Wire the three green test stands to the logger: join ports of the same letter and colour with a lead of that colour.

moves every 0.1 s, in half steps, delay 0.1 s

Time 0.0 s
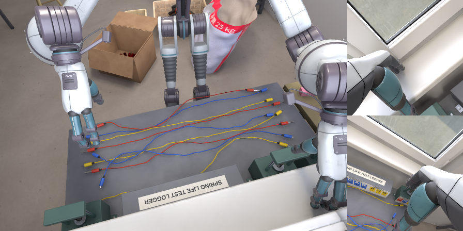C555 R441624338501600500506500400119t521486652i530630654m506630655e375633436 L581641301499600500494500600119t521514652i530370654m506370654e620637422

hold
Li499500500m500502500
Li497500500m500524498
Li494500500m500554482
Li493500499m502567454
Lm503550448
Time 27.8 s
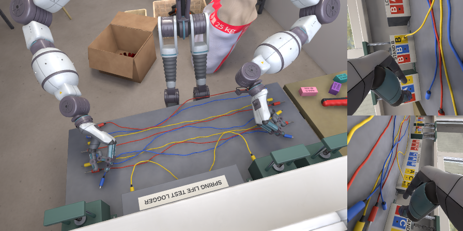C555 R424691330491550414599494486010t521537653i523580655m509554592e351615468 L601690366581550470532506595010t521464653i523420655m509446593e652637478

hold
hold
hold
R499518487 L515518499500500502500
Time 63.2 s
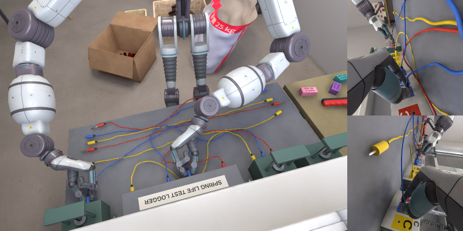C555 R416696304525547416596498528000t521544653i524572655m509556579e361614438 L505695325517546413598502520001t522458653i524428655m509444580e616651438

L502502492
R504502493t504530488i506469487m500501500 L502502492t502482494i502516494m500500499
Ri506469486m500500499 L502502492t502480493i503519493
R504500493 L502502492t503477492i504522492
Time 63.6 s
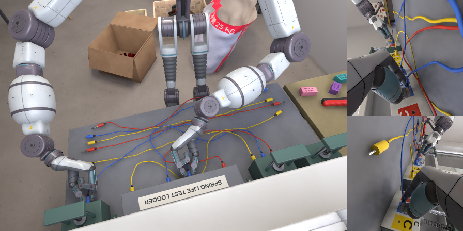C555 R416696304525547416596498528000t521545653i524572655m509556580e361615438 L505695325517546413598502520000t522456653i524428654m509445580e616651438

R502500490 L502500490t503475490i504525490
R503502488 L503502486t504472488i505527488
R505502485 L503502484i505527488m500499499
R506504483 L506502483t503473489
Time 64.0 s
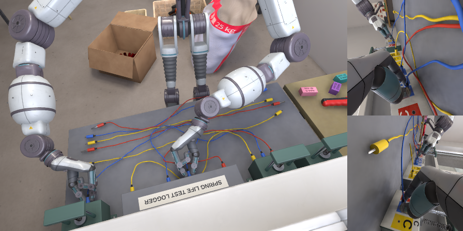C555 R416696303525547416596498528000t521545653i524571655m509556579e362615437 L505695324517546413598502520000t522456652i524429655m509445579e616651437

R506504481 L506504481
R506504481 L506506481
R504502482 L503504484
hold
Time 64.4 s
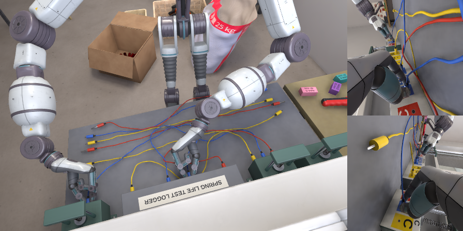C555 R416696302525547416596498528000t521545653i524571655m509556579e363615436 L506695323517546413598502520000t521455652i526429655m509444578e616650437

hold
R502502492t502515495i503484494 L501502494t503486496i501514495
R498502500t499500500i500499500 L500502502t499500500i500501500
R500502500t500499500i500501500 L500500502t500501500i500499500
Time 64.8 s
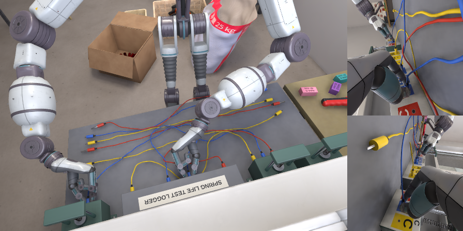C555 R416696302525547416596498528000t521545653i524572655m509556579e362615436 L506695323517546413598502520000t521455652i526428655m509444578e616651437

R500500502 L502498502
R500490508t501499500 L508490512t500501499i500500499
R498480518500502500500i500500499 L517478526500498500500t500501500e527490508
R498476526500512500500t500496499i499504499m500500501 L535472545500492500500t500505500i500498499
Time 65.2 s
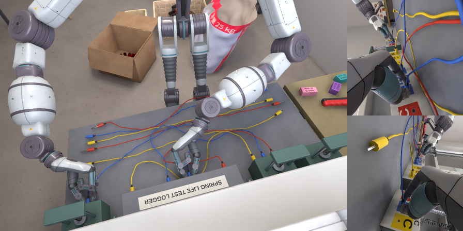C555 R416695303525547416596498528002t521542653i524574656m509556579e360613438 L506694325517546413598502520002t520457652i526424655m509444578e618650438

R499478531498520500500t500494500i499508500m500500502 L555474557500486500500t500503500
R503480533498528498500t500495500i499506500m500499509 L570480564500472500500
R503482533498532498500m500499506 L580480563498458502500t501502501i499498500m500501506
R503488533498536498500m500499509 L580486563498450502500t501502501i498498500m500501507e495538587
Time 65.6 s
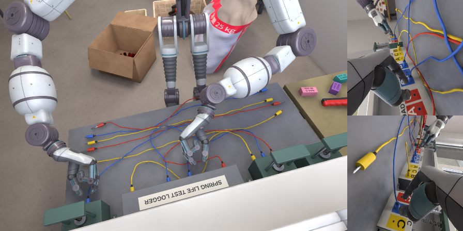C555 R415691310511547413599498511010t521537653i523580655m509555584e354610449 L520689337530547417594502534006t520460652i526423655m509444579e625653453

R503488533498540500500m500500506 L578490556498448502500t501503501m500500507e484536574
R505490532500540500500m500500506 L573492549498446500500i498499500m499500507e472538563
R508494530500540498500 L569496548498446500500m499500507e461540555
R508494528498542498500 L566496543498446500500m500500503
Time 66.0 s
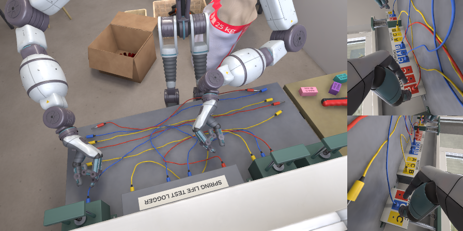C555 R415688317486548413598497482010t521537653i523580655m509554592e352613461 L538687350557547433575504566009t521463653i524421655m509445588e621660467

R508498528498542500500 L565498541498446500500m500500502
R507496526498542500500 L563496538498446500500m500500502
R505498526498542500500 L563498538498446500500
R505498526498542500500 L564500536500446500500m500501502e455524519
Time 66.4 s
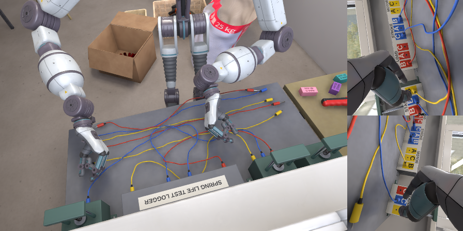C555 R414687323460548422588496453010t521537653i523580655m509554592e358626471 L553686360577547458545505589010t521463653i523421655m508445592e612666475

R507500526498542500500 L566502537500446500500
R507500526498542500500 L568500535498446500500
R505504526498542500500 L570504536500446500500
R505502526498542500500 L572502536500448500500e435528535
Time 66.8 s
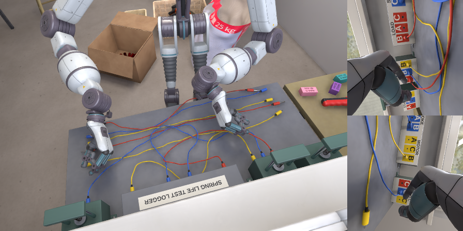C555 R414687330439549437570495428010t521537653i523580655m509554592e369641477 L568687369587548490508506600009t521463653i523421655m509446593e604670479

R507506526498542500500 L576504537500448500500e408536558
R505506526498542500500 L581508542500448500500e389534566
R505508526498540502500 L588508546500450500500e409522550
R505512524500534502500 L588512546500456500500e454510531
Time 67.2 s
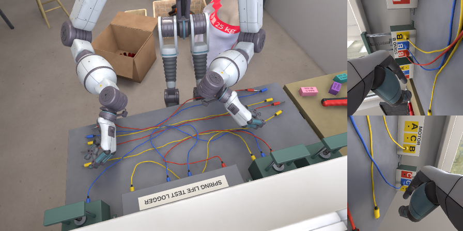C555 R413688337424550458545494411010t521537653i523580655m509554592e384654479 L585687379583550523470505595009t521463653i523421655m509446593e585676491

R506516520500528500500 L583518541500462498500e488504516
R504516511500522500500 L565520533498472498500e502500511
R503520507500518502500 L546520524500482500500
L524514513500490500500
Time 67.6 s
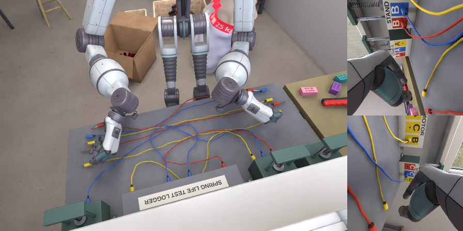C555 R413692342417550474527494404010t521537653i523580655m509554592e394661479 L601691388575550543448506585009t521463653i523421655m509446593e584677494

hold
hold
R500502500
hold
